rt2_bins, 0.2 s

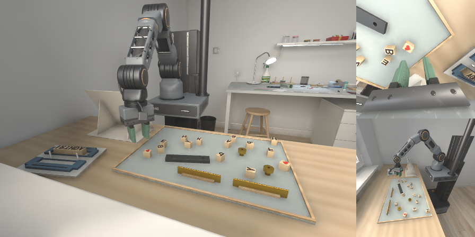R 559 75 78, 0 0 -100, 79 -62 0, 34. Base. Camera 996 361 312, -89 -31 -33, -32 95 -1

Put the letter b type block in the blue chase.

0 118 157 126 127 127 97 163 128 128 128
